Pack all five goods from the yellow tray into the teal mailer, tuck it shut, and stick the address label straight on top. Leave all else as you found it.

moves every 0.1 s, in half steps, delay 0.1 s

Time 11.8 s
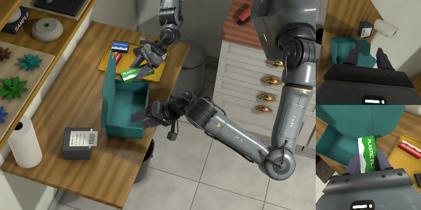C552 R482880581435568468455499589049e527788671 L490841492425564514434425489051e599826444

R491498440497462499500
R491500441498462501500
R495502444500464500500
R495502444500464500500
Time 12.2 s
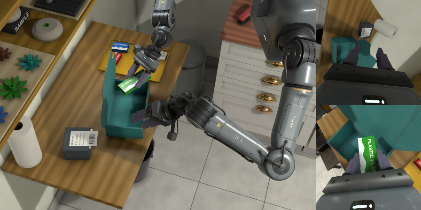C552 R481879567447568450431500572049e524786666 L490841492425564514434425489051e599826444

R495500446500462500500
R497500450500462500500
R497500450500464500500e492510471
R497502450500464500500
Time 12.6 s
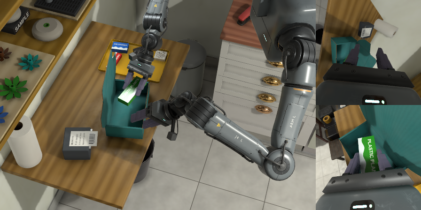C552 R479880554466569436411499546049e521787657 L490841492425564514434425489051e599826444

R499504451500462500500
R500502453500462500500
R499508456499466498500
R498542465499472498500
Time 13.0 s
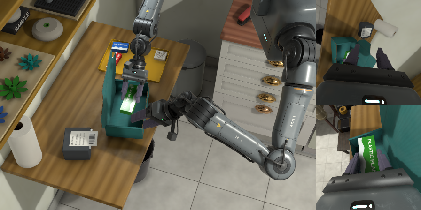C552 R479880544484569429402500522049e518787650 L490841492425564514434425489051e600826444

R500576477500480500500
R502584489
R501574497500498500500 L500500500
R498556501
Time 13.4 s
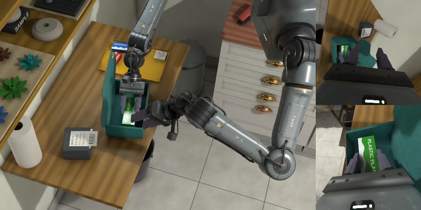C552 R479896540493569428400500510049e519797638 L490841492425564514434425489051e599826444

R498540501
R500520500
hold
R501502502
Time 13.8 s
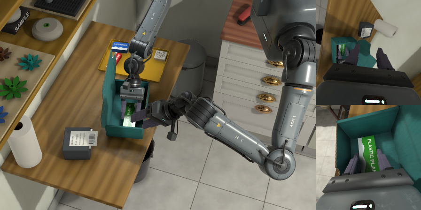C552 R479903540493568427400500510049e521803634 L490841492425564514434425489051e599826444

hold
R501502502500500500512
hold
hold
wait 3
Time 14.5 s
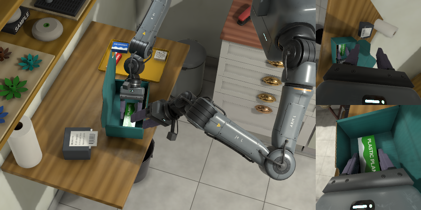C552 R479903540493569428400500510061e521803634 L490841492425564514434425489051e599826444

hold
hold
R500466500500500500505
R500430500
R498408507500504500500
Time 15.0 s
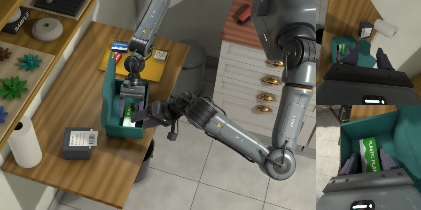C552 R479895540493568427400500510066e519798638 L490841492425564514434425489051e600826444

R505406515502508499500
R513434536502520499500e499446562
R518468555502532499500e512470572
R524490566502536499500e518488572
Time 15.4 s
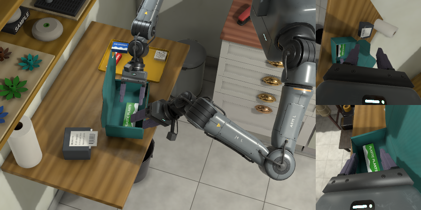C552 R482881548482569430403500525066e519787652 L490841492425564514434425489051e599826444

R522496566500538500500
R522500566502538499500
R522498566502536499500
R522500566501536497500
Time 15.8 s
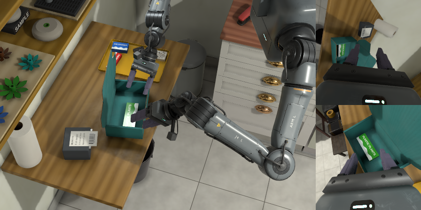C552 R486880561465570438413499549066e523786663 L490841492425564514434425489051e599826444

R523500568501538497500
R523500568502538499500
R523500568502536499500e527504539
R523502568502536499500e526502537
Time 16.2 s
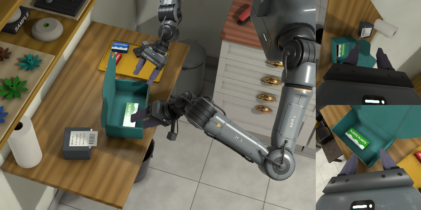C552 R492880578448571453433500574066e531788677 L490841492425564514434425489051e599826444

R523500568500538500500
R525504570499538498500e539520541
R525506570501538497500e540524541
R525506570502536499500
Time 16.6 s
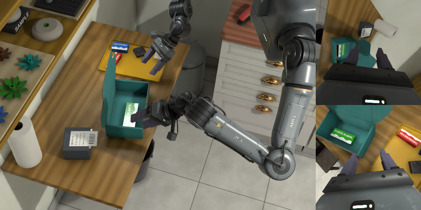C552 R497880594437572471458500591066e539791686 L490841492425564514434425489051e599826444

R525508570502536499500
R526510571501538497500
R525510570499538498500
R525512570500538500500
